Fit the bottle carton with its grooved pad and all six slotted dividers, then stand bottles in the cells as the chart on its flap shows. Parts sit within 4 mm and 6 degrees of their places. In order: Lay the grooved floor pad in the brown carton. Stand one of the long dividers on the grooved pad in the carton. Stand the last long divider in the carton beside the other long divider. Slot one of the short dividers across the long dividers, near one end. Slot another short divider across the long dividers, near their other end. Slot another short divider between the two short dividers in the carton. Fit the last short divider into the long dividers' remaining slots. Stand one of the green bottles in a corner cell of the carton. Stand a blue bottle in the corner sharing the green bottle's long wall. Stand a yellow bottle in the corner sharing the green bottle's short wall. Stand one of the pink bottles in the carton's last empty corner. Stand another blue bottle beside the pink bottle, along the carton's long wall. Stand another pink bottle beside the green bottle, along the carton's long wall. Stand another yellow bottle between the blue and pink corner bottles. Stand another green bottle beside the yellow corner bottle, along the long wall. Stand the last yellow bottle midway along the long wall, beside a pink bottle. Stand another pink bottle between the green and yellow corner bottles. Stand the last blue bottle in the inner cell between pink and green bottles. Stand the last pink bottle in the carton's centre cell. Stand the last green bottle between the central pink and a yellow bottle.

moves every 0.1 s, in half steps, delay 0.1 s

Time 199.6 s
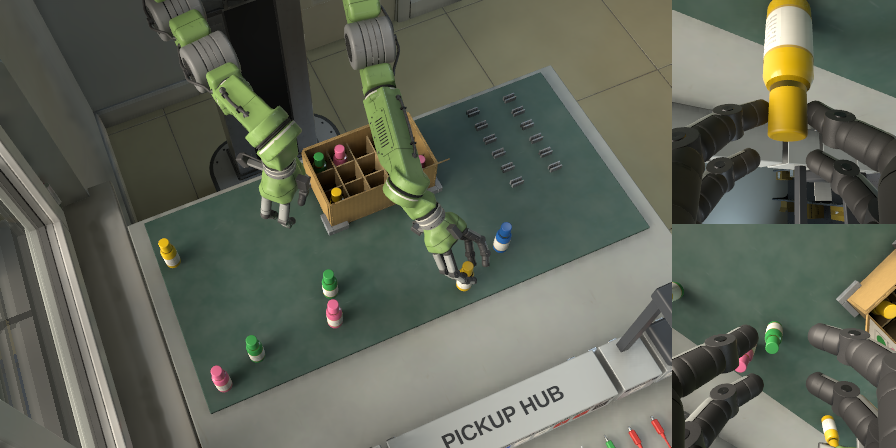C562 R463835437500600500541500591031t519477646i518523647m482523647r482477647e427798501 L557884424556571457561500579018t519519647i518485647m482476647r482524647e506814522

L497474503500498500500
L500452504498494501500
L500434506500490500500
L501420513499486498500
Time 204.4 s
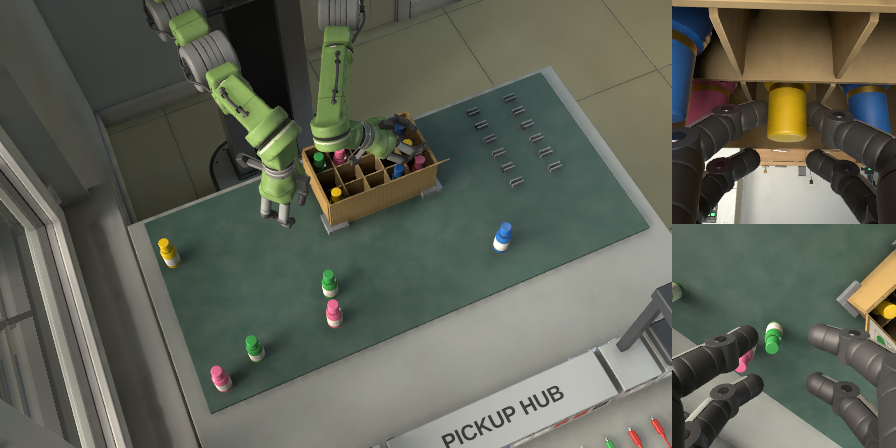C562 R463834437500600500541500591031t519477646i518523647m482523647r482477647e427798501 L529882505571564530462500592018t518519647i518484647m482476647r482524647e490831563

L500502504
Lt500506500i500492500
Lt500511500i500493500
Lt500513499i500493499
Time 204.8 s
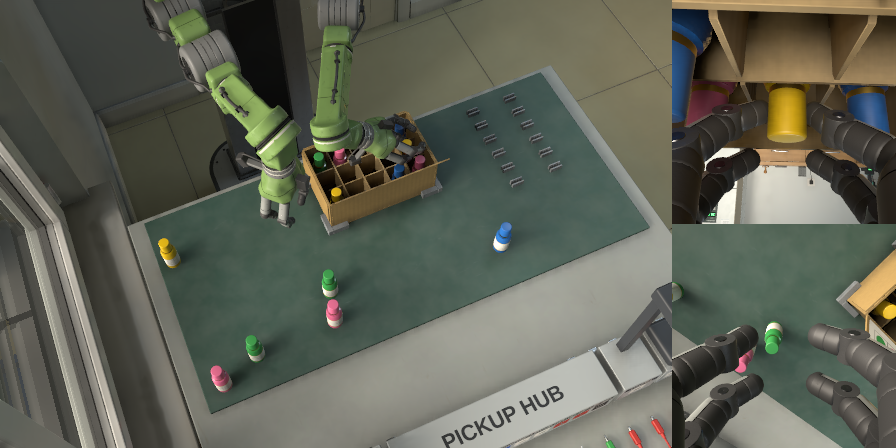C562 R463834437500600500541500591031t519477646i518523647m482523647r482477647e427798501 L529882505571564530462500592020t518519647i518483647m482476647r482524647e490832563

Lt500505500i500494500
Lt500496500i500498500
Lt500493500
Li500501500
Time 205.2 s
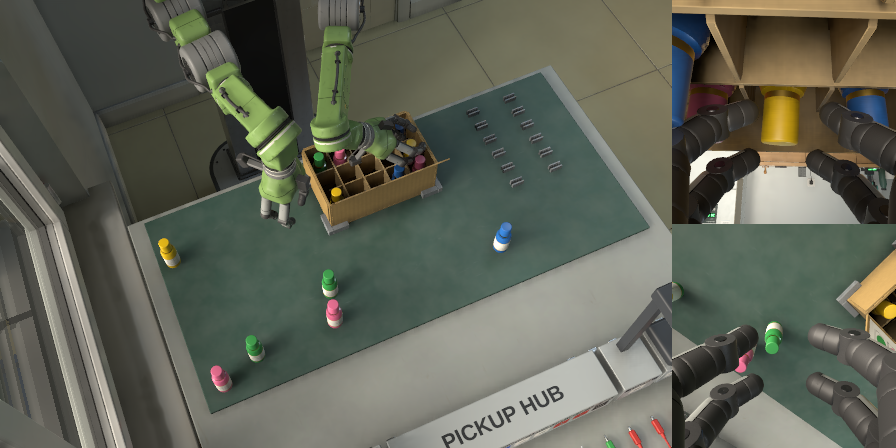C562 R463835437500600500541500591031t519477646i518523647m482523647r482477647e427798501 L529882505571564530462500592037t518528647i518476647m482476647r482524647e490832563

hold
Lt500499500i500501500
hold
hold
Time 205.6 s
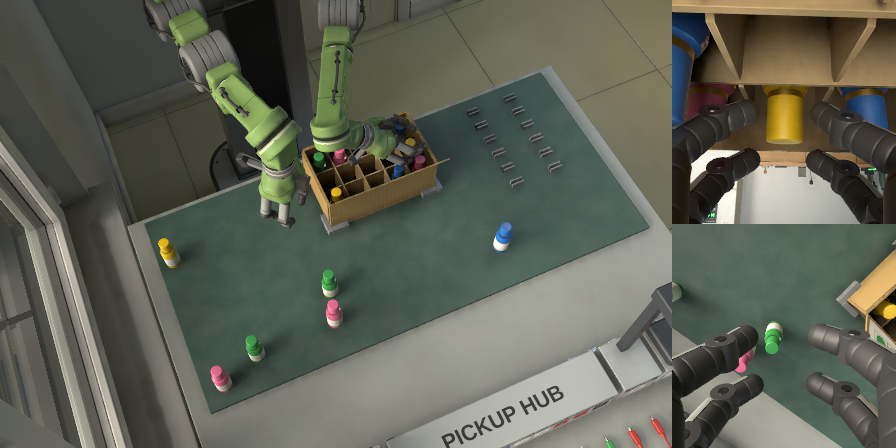C562 R463835437500600500541500591031t519477646i518523647m482523647r482477647e427798501 L529882505571564530462500592031t518524647i518477647m482476647r482524647e490832563

hold
hold
hold
hold
R501500502500504500500 L500482500
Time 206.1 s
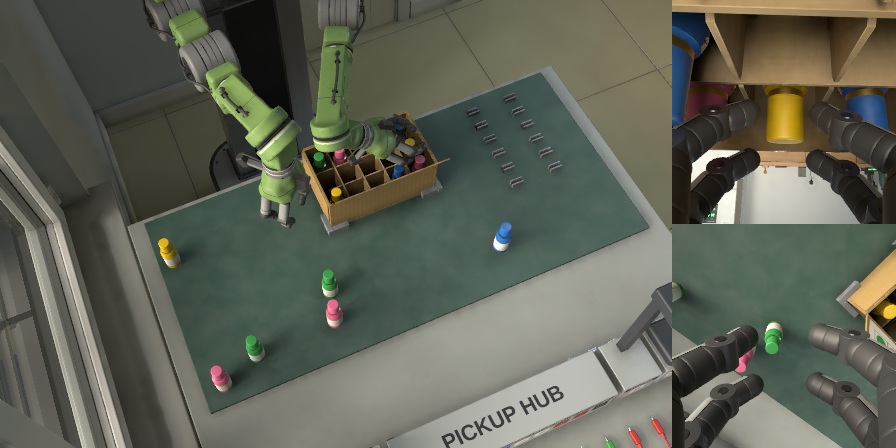C562 R463834437500600500541500591031t519477646i518523647m482523647r482477647e427798501 L529882505571564530462500592030t518523647i518477647m482476647r482524647e490832563

R504502499500512500500 L500464500
R507504497500520500500 L499454503
R511508496500526500500e508502493 L501452504499502503500
R516516491499532498500e511502489 L514458503497508508500
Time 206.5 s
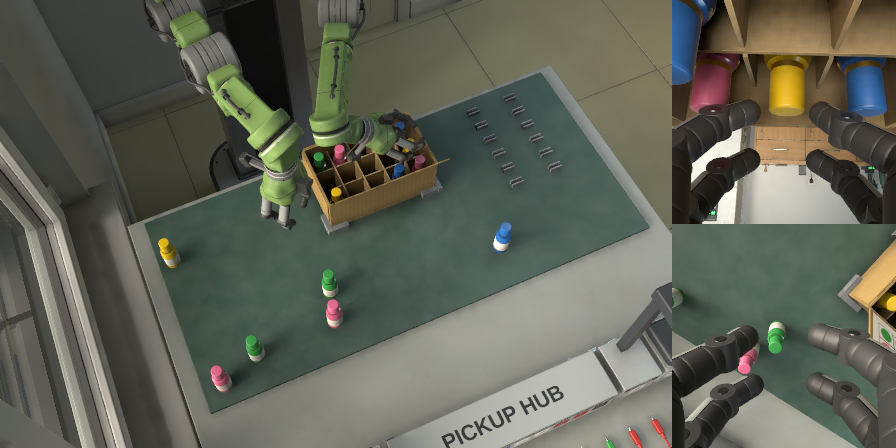C562 R464835437500600500548500588031t519477646i518523647m482523647r482477647e428799500 L529876505571564529462500592030t518523647i518477647m482476647r482524647e490830563

R523524487499534498500e513504484 L529464503495514515500
R534540478500534500500 L540466503495518519500
R544548469498534501500 L546464503494522524500
R543552472497534499500 L551468503495524526500
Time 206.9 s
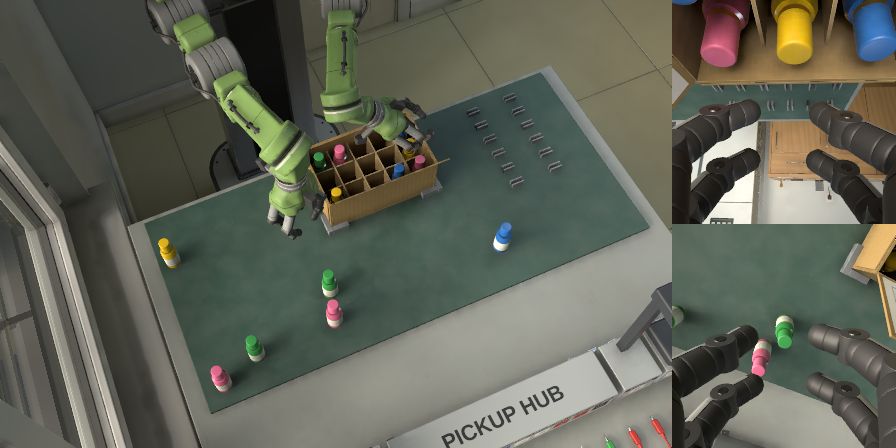C562 R470841433500600501569500573031t519477646i518523647m482523647r482477647e431800496 L534867505566572520471500596030t518523647i518477647m482476647r482524647e492828569

R536550477497534499500 L553472504495524526500
R523542487497534499500 L554476506495524526500
R514534497499532498500 L554476506497524525500
R509532501499532498500 L552478507500522526500
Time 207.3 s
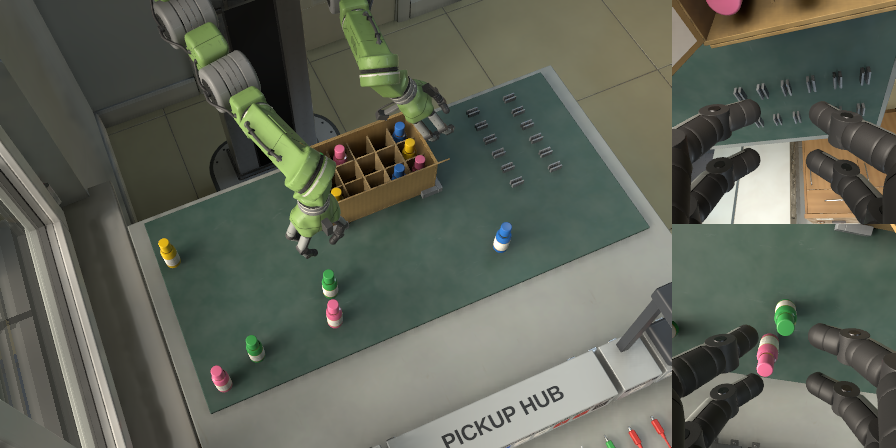C562 R478852428499600500585501553031t519477646i518523647m482523647r482477647e437803491 L546862505553585506489500599030t518523647i518477647m482476647r482524647e494828574

R505538502497534499500 L550480506502522525500
R503554503497534499500 L545482504502524525500
R503568503500532500500 L538484504502524525500
R501566502500526500500 L530486505504524526500
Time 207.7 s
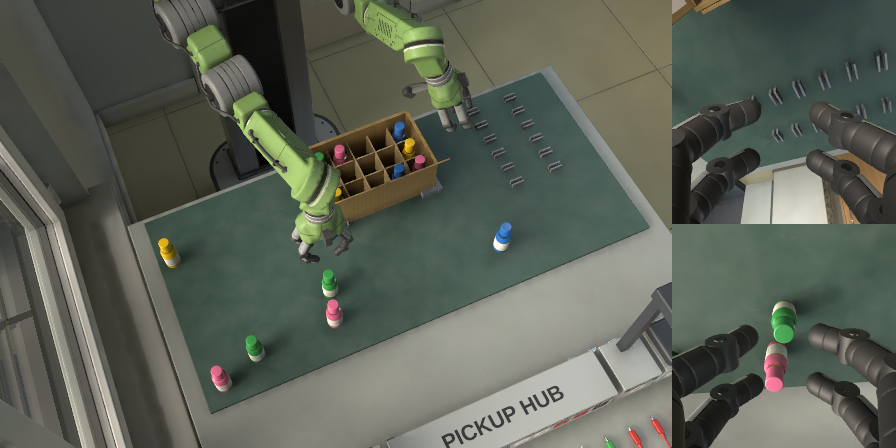C562 R479862428500600500595500530031t519477646i518523647m482523647r482477647e437808492 L557858506535594498507500600030t518523647i518477647m482476647r482524647e499825571

R499558503499520498500 L525486503506524526500
R499542503499512498500 L520486503506524526500
R499524503497506499500 L516486502505522524500
R497510503 L512488504506518521500
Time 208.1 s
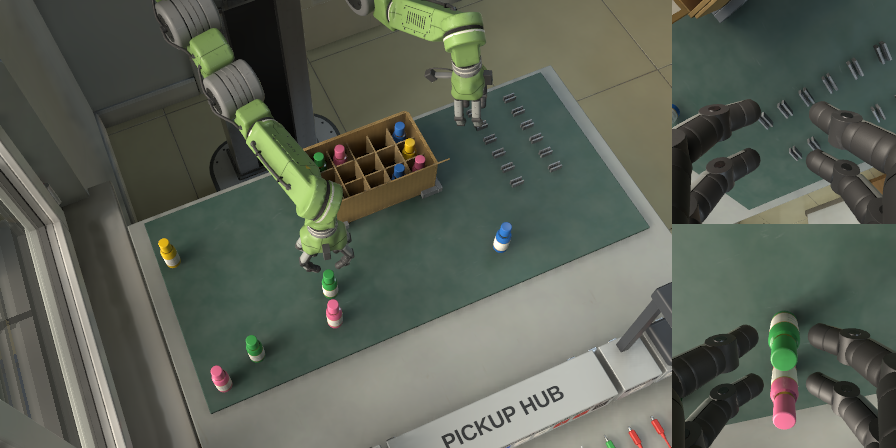C562 R480875428500600500599500515031t519477646i518523647m482523647r482477647e437810492 L562856506515599496526500597030t518523647i518477647m482476647r482524647e507819566

R497502503500502500500 L510490503507516517500
L505492502504512511500
L503494501502506506500
L501498502501502502500
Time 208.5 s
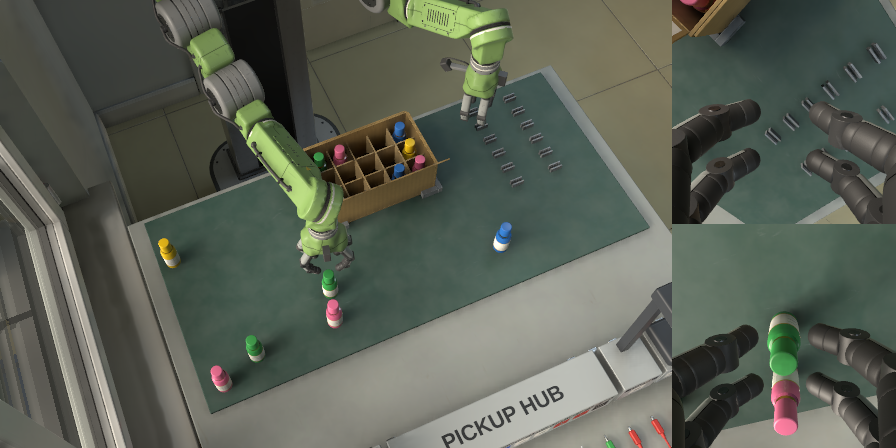C562 R480876428500600500599500513031t519477646i518523647m482523647r482477647e437811492 L565854506501600499537500593030t518523647i518477647m482476647r482524647e513812562

hold
hold
L496498501
hold
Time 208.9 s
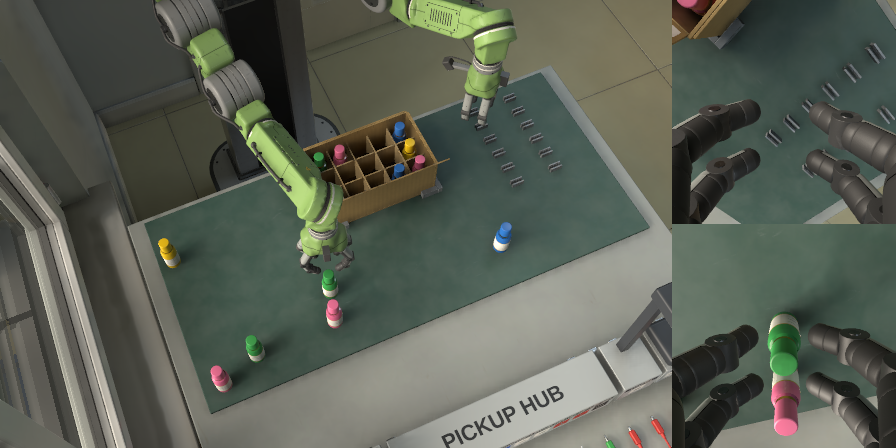C562 R480876428500600500599500513031t519477646i518523647m482523647r482477647e437811492 L565854507500600500538500592030t518523647i518477647m482476647r482524647e514812561

hold
hold
L496498501
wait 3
R496512501m500501500r500499500 L498498501
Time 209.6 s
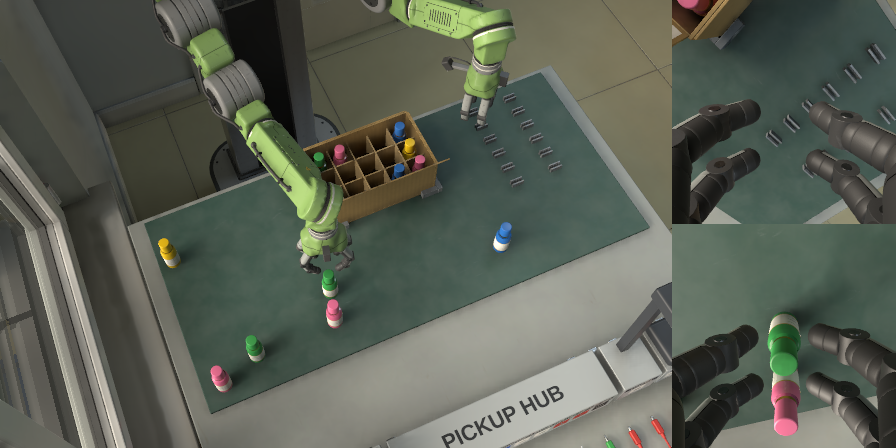C562 R480876428500600500599500513031t519477646i518523647m482523647r482477647e437811492 L565854506500600500538500592030t518523647i518477647m482476647r482524647e514812561

R496526500
R496536500
R498540501499498498500
R497534503
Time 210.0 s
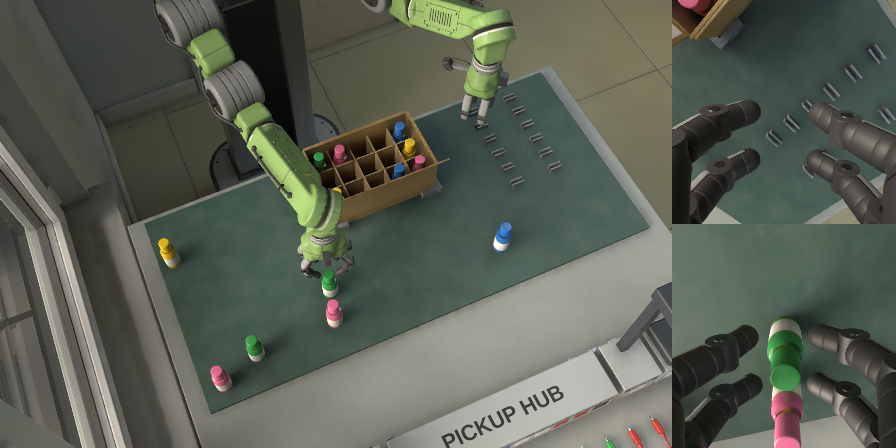C562 R480883427500600500599500513031t519477646i518523647m482524647r482477647e437811492 L565854506500600500538500592030t518523647i518477647m482476647r482524647e514812561

R498520501
hold
R497500503
hold
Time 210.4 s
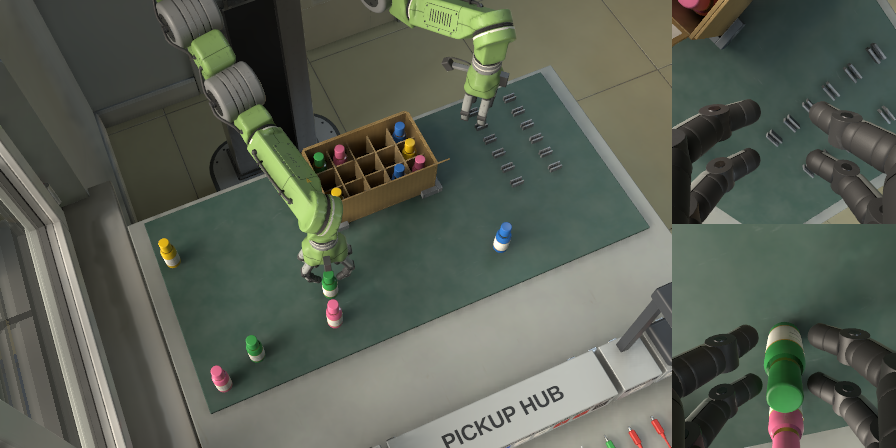C562 R480887427500600500599500514031t519477646i518523647m482524647r482477647e438811491 L565854506500600500538500592030t518523647i518477647m482476647r482524647e514812561

hold
Rm500493500r500507500
hold
hold
Rm500496499
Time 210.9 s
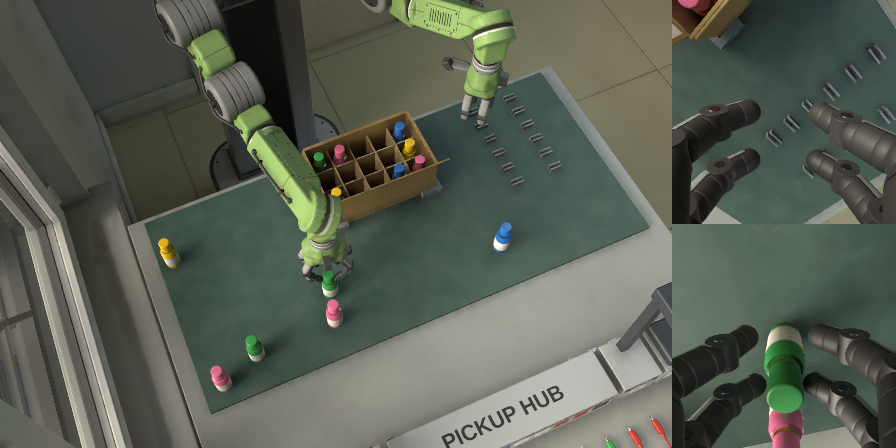C562 R480887427500600500599500514031t519477646i518523647m482519647r482481647e438811491 L565854506500600500538500592030t518523647i518477647m482476647r482524647e514812561

Rm500494499r500505499
Rm500492498r500507498
Rm500490497r500509497
Rm500489496r500510496
Rm500488496r500511496
Rm500488495r500512495
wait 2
R498486501
R498474501
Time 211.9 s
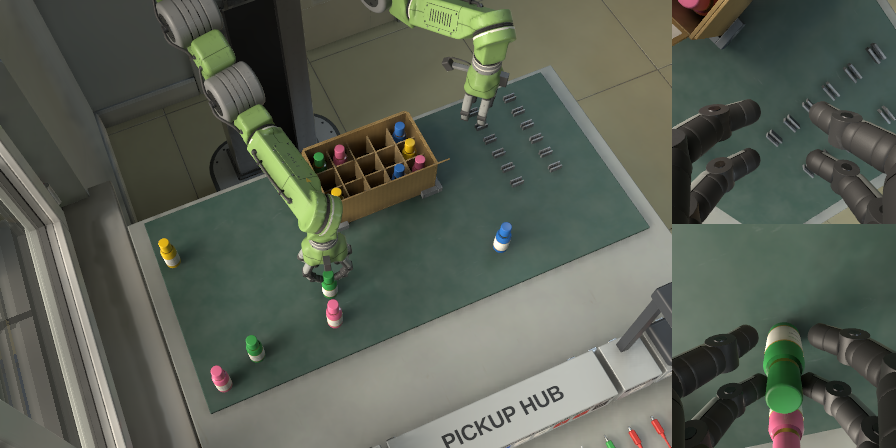C562 R480887427500600500599500514031t519477646i518523647m482517647r482482647e438811491 L565854506500600500538500592030t518523647i518477647m482476647r482524647e514812561

R497452503500502500500
R498432505
R497414508500502500500
R493406516500502500500
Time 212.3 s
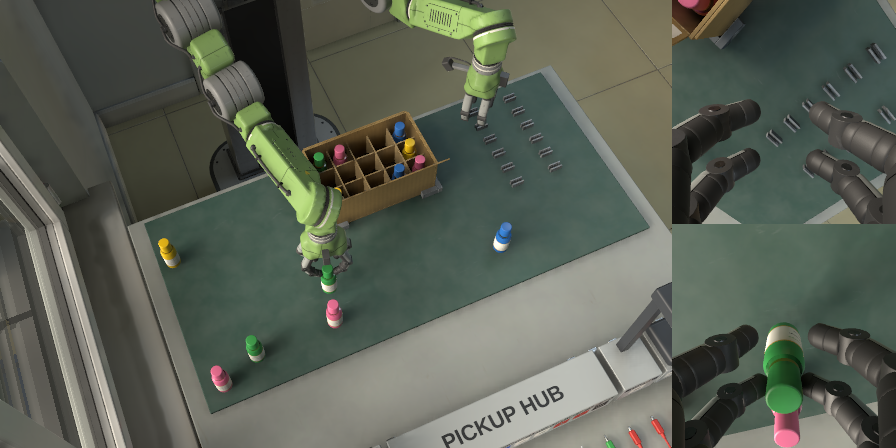C562 R480878427500600500599500513031t519477646i518523647m482517647r482482647e437811492 L565854506500600500538500592030t518523647i518477647m482476647r482524647e514812561

R485412538500504500500
R479426565500504500500
R473444582501504502500
R470458592501504502500
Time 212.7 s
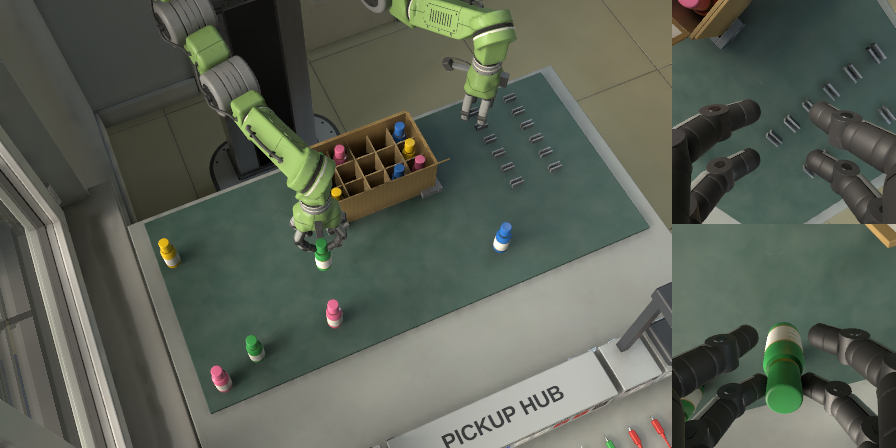C562 R477859435501600499599499510031t519477646i518523647m482517647r482482647e434814499 L565854506500600500538500592030t518523647i518477647m482476647r482524647e514812561

R474466597501504502500
R479468599501504502500
R494470597503506501500
R510474595503508501500
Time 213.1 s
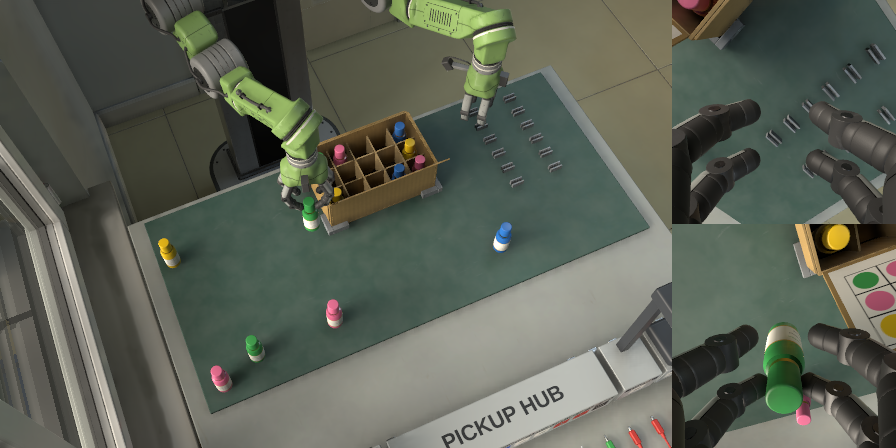C562 R472851455501600497600500507031t519477646i518523647m482517647r482482647e427817513 L565853506500600500538500593030t518523647i518477647m482476647r482524647e514812561

R538488584501510502500
R562500574498512501500
R578512559498514501500
R581520547500516500500
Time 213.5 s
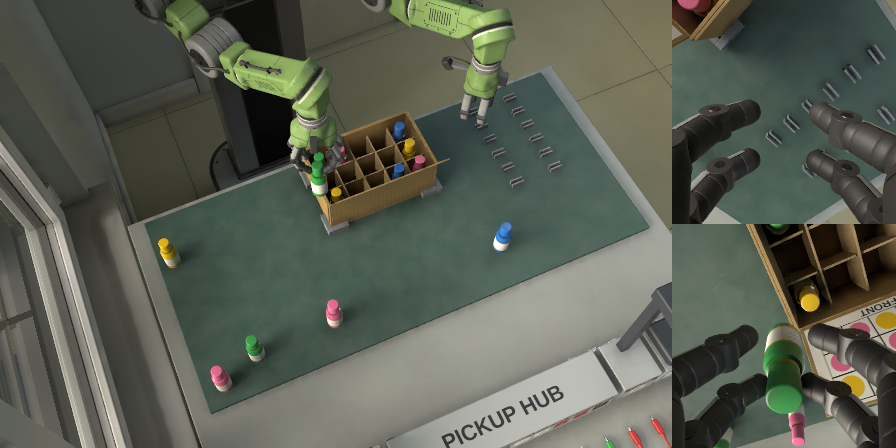C562 R479848474500600496600500500031t519477646i518523647m482517647r482482646e426816524 L565853506500600500538500592030t518523647i518477647m482476647r482524647e514812561

R573522537500514500500
R557518529497512499500
R536512520
R519506514499504498500
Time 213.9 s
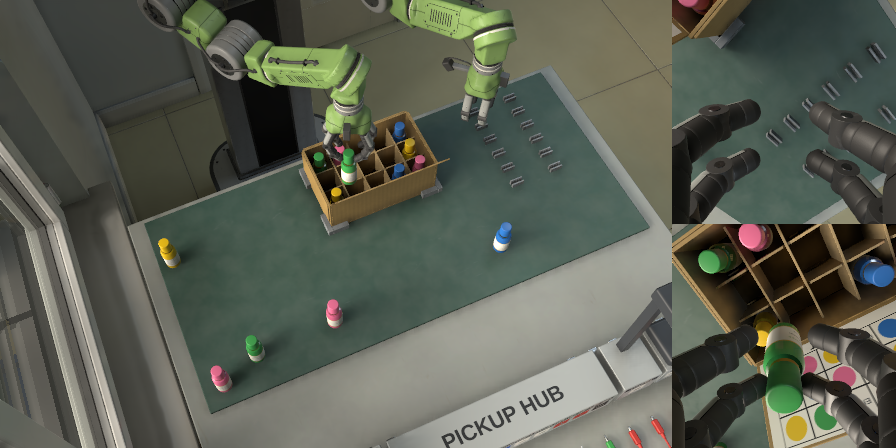C562 R495853482498600495599501489031t519477646i518523647m482517647r482482646e436819524 L565854506500600500538500592030t518523647i518477647m482476647r482524647e514812561

R507500508
hold
hold
Re486462508
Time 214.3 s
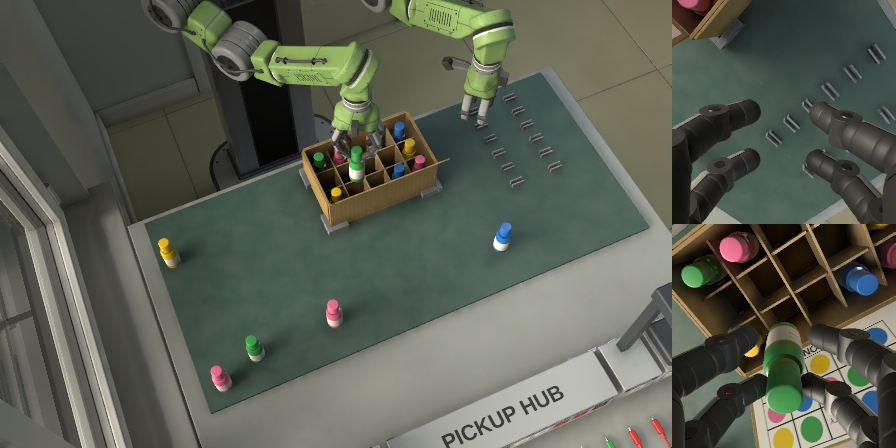C562 R498854484499600495599500487031t519477646i518523647m482517647r482482646e438820525 L565853506500600500538500592030t518523647i518477647m482476647r482524647e514812561

Re486462508
Re486462508
hold
hold
R496512500499500498500
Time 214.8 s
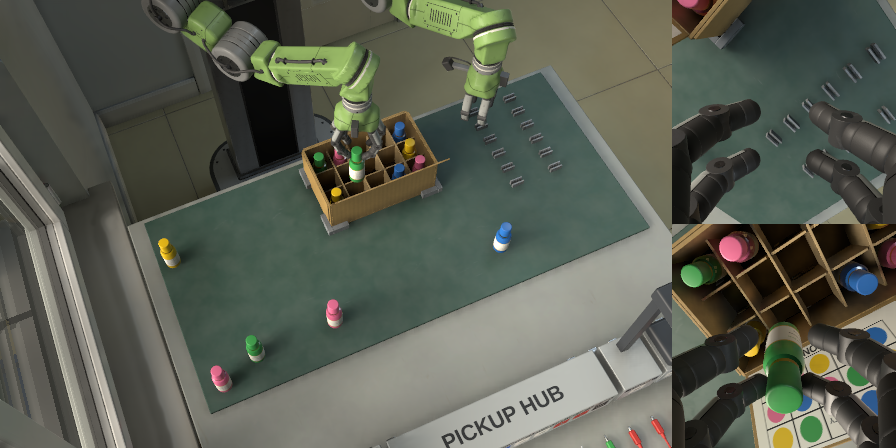C562 R498854484499600495599500487031t519477646i518523647m482517647r482482646e438820525 L565854506500600500538500592030t518523647i518477647m482476647r482524647e514812561

R495528498e493518503
R496542500e491516506
R498554501e488518507
R498560501
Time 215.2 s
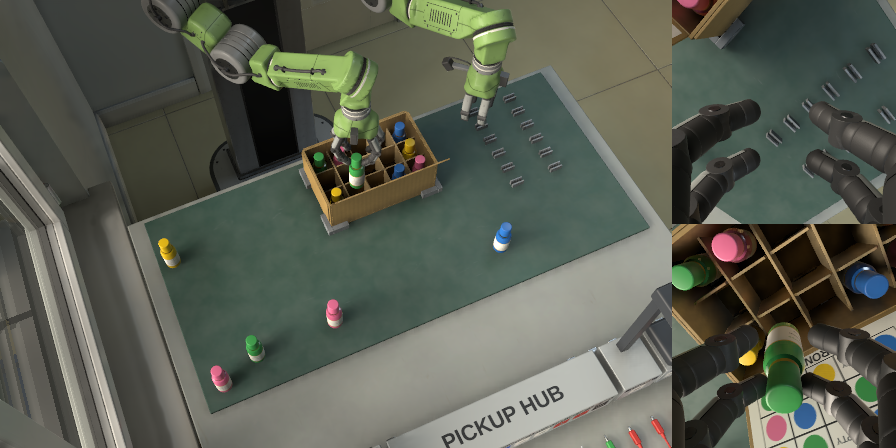C562 R498861483499600495599500487031t519477646i518523647m482517647r482482646e436823525 L565854506500600500538500592030t518523647i518477647m482476647r482524647e514812561

R498558501497500499500
R496558501
R497558503
R497554503
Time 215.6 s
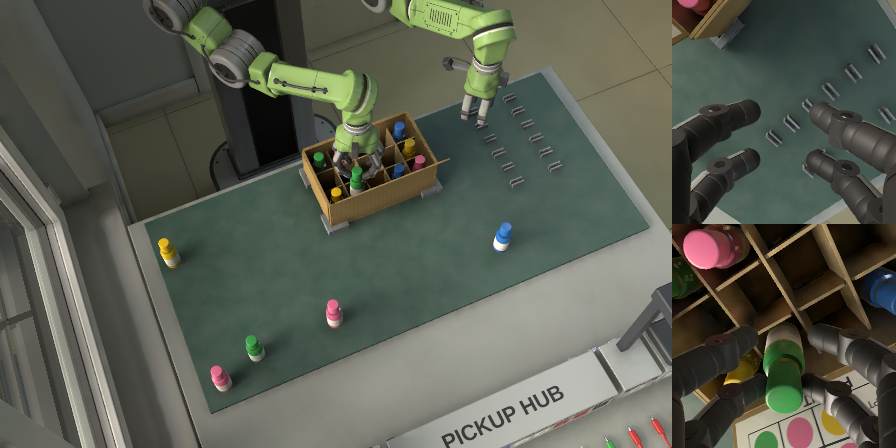C562 R498875483499600494599500487031t519477646i518523647m482517647r482482646e434828527 L565854506500600500538500592030t518523647i518477647m482476647r482524647e514812561

R496548501
R496534501
R496520501
R498508501
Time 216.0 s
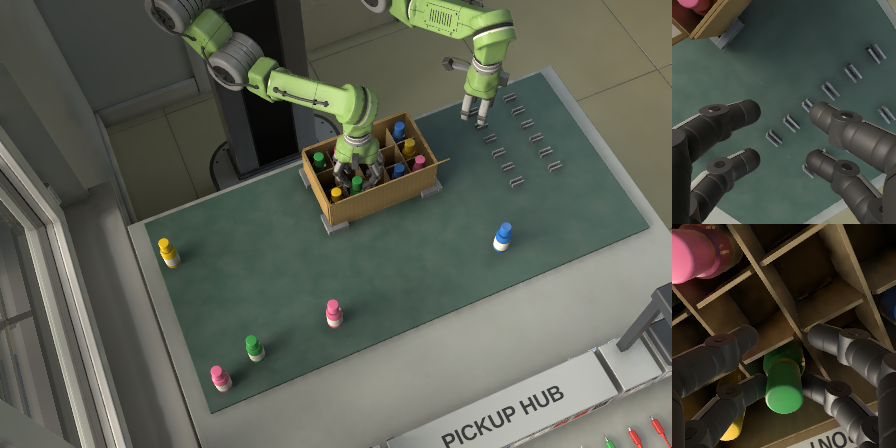C562 R498885484500600494599500487031t519477646i518523647m482517647r482482646e433832527 L565854506500600500538500592030t518523647i518477647m482476647r482524647e514812561

hold
R496500501m500498500r500503500
Rr500504500
Rm500504500r500496500
Rm500507499r500493499
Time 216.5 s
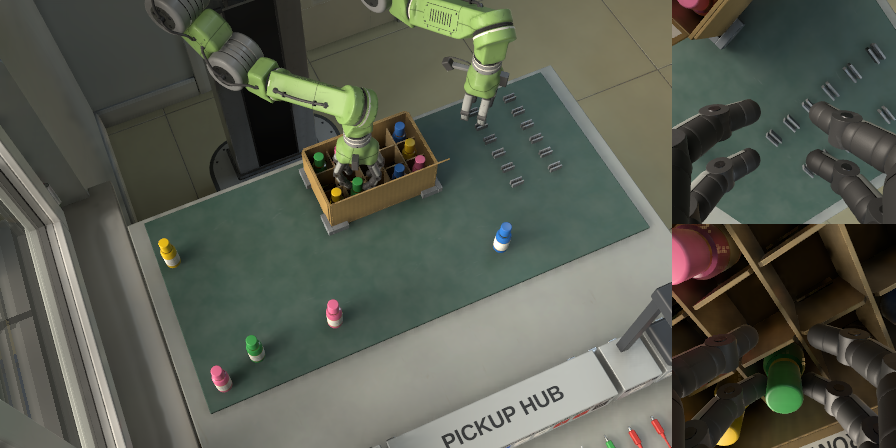C562 R498885483500600494599499487031t519477646i518523647m482518647r482482647e433832527 L565854506500600500538500592030t518523647i518477647m482476647r482524647e514812561

Rm500506498r500494498
Rm500504499r500495499
Rm500500501r500499500
Rm500498501r500501501
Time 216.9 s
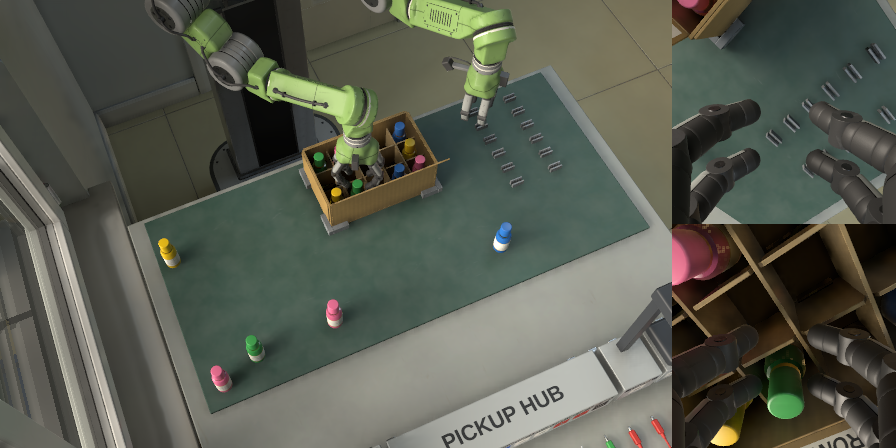C562 R498885483500600494599499487030t519477646i518523646m482524646r482476646e433832528 L565854506500600500538500592030t518523647i518477647m482476647r482524647e514812561

Rr500502501
hold
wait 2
R496484501
R498466501
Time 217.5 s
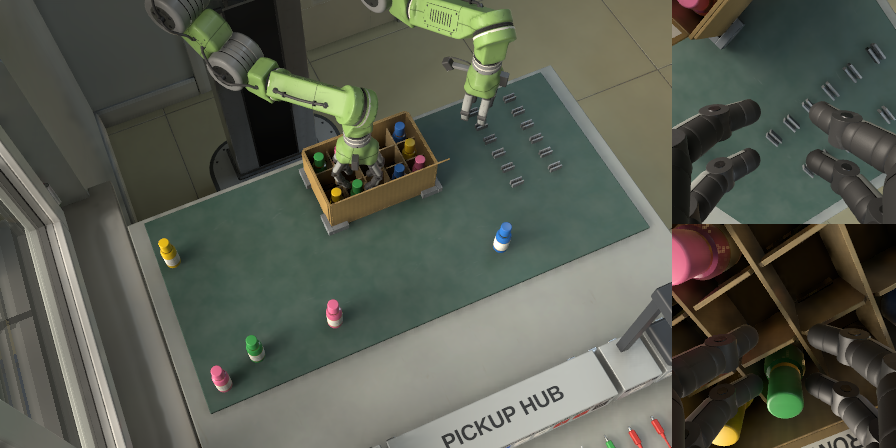C562 R498885483500600494599499487030t519477646i518523646m482522647r482477647e433832528 L565854506500600500538500592030t518523647i518477647m482476647r482524647e514812561

R498454501500500500500
R494452500
R478454494500494500500
R458462487500486500500m500501500
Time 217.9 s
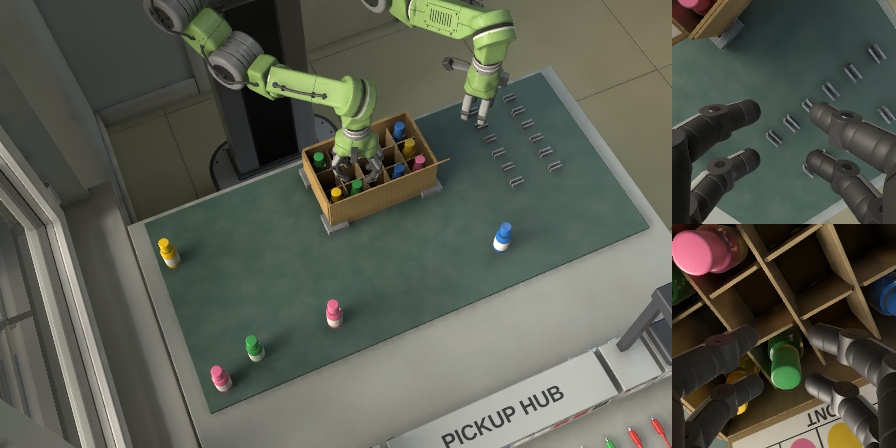C562 R498877483500600494599499487031t519477646i518523647m482522647r482477647e433830527 L565854506500600500538500592030t518523647i518477647m482476647r482524647e514812561

R431474478500482500500
R413482472500482500500
R403488468499482503500
R403492468499482503500
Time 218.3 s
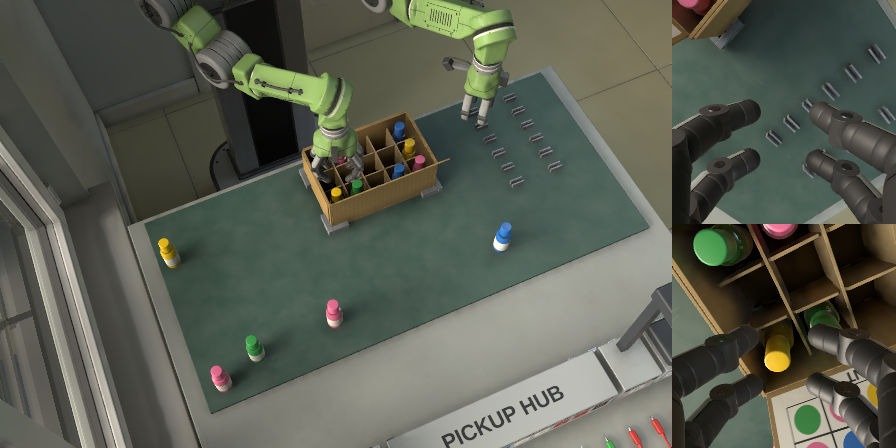C562 R485870479501600494600499499031t519477646i518523647m482523647r482477647e425830528 L565854506500600500538500592030t518523647i518477647m482476647r482524647e514812561

R403496468499482503500
R402498466498482501500
R402500466498484501500
R400500467501484502500
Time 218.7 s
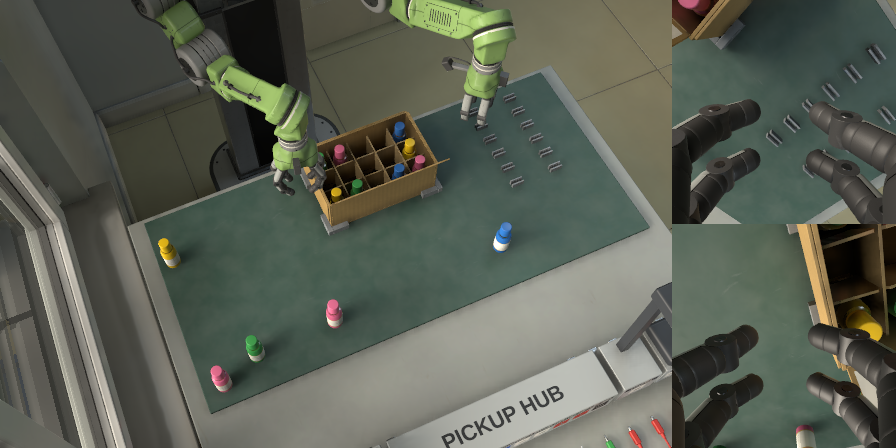C562 R464869471502600493599499513031t519477646i518523647m482523647r482477647e415831531 L565854506500600500538500592030t518523647i518477647m482476647r482524647e514812561

R400502467501484502500
R402504466499482503500
R402504466498482501500
R402506466498482501500
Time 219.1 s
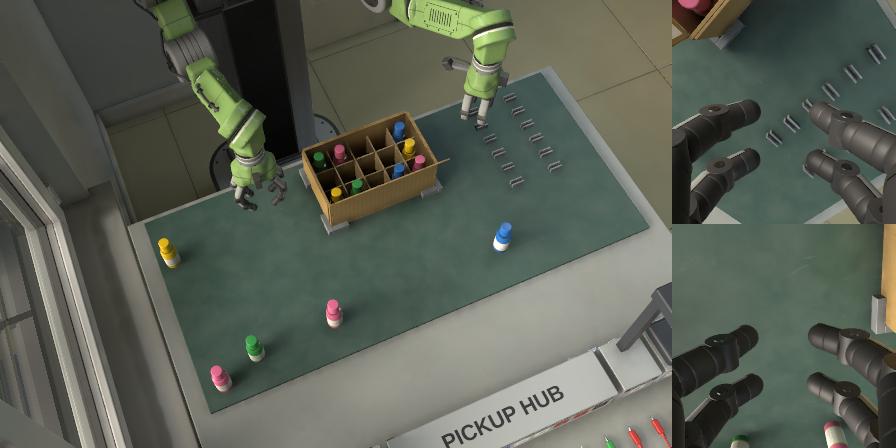C562 R443869463503600493597499526031t519477646i518523647m482523647r482477647e408831532 L565854506500600500538500592030t518523647i518477647m482476647r482524647e514812561

R405506467499482503500
R405508467499480503500
R404510465498480501500
R404514465498480501500
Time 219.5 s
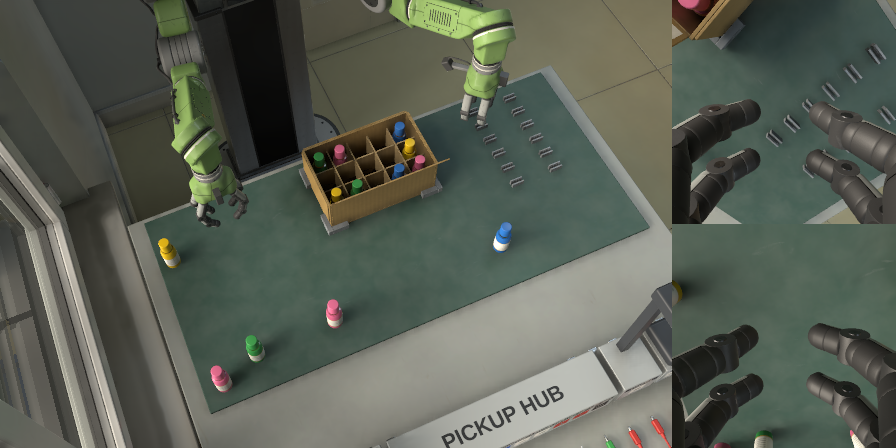C562 R422871455504600494592499540031t519477646i518523647m482523647r482477647e404830531 L565853506500600500538500592030t518523647i518477647m482476647r482524647e514812561

R407514466498478501500
R411514467498478501500
R423510470496482501500
R439508477497486503500
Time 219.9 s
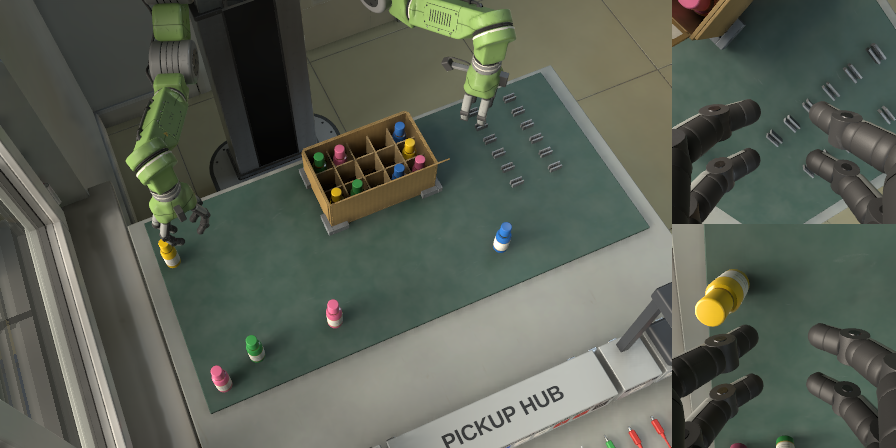C562 R402874446506600494584499554031t519477646i518523647m482523647r482477647e400829526 L565853506500600500538500592030t518523647i518477647m482476647r482524647e514812561

R458506487499490503500
R475502493
R490500497498498501500
hold
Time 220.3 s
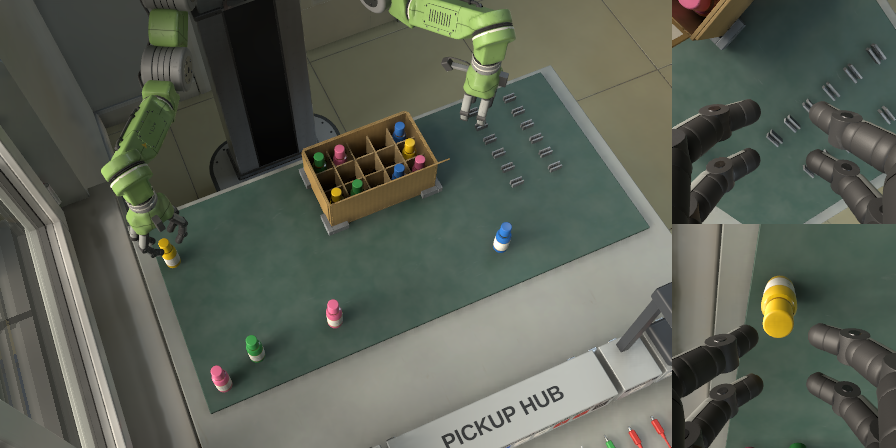C562 R392876442506600493580500561031t519477646i518523647m482523647r482477647e397829522 L564853506500600500538500592030t518523647i518477647m482476647r482524647e514812561

hold
hold
R499498503
R499506503r500499500
